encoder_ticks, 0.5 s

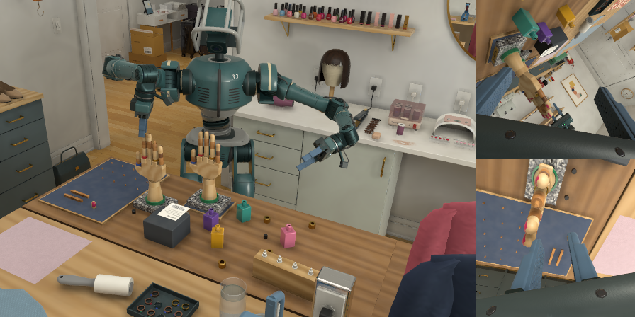R joints 118 36 -105 73 -75 104 -55, 531 -266 319, -1 -12 -99, 100 -2 -1, 29. L joints 53 66 -50 80 138 -62 -123, 545 305 212, 37 -85 -38, 72 0 70, 100. Torso joints 437. Base. Camera 2016 -13 960, -89 5 -45, 4 100 3
3393,2460,858,2879,1200,3229,1428,29,2656,2800,1477,2957,3620,1339,651,100,437,0,0,2048

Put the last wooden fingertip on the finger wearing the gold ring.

3302,2604,838,2902,1131,3128,1223,29,2657,2800,1477,2956,3620,1339,651,100,437,0,0,2048
